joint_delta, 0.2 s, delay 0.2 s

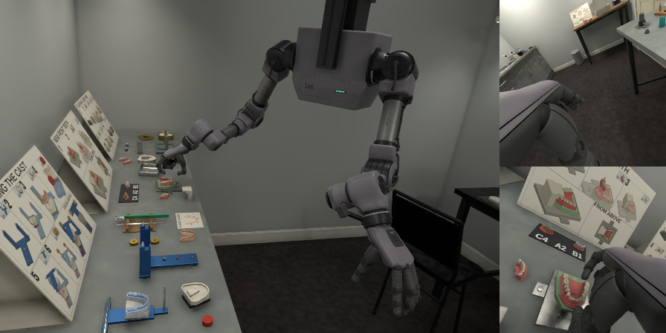R joints -24 32 109 -7 -66 72, 349 -488 55, 4 0 -100, 62 -78 2, 27, tips 16 17 109, 24 76 109, 5 43 74, -11 40 66, -27 38 59. L joints 21 8 80 -26 -78 72, 572 426 121, 16 -2 -99, -34 -94 -4, 96, tips 15 12 123, 26 -105 124, 5 -106 125, -16 -106 122, -40 -102 103. Torso joints 591. Base. Camera 1264 561 596, -77 -55 -33, -61 79 9

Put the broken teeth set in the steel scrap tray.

R509484478480509490501t500500500i500500500m500500500r500501499l500500500 B500500500
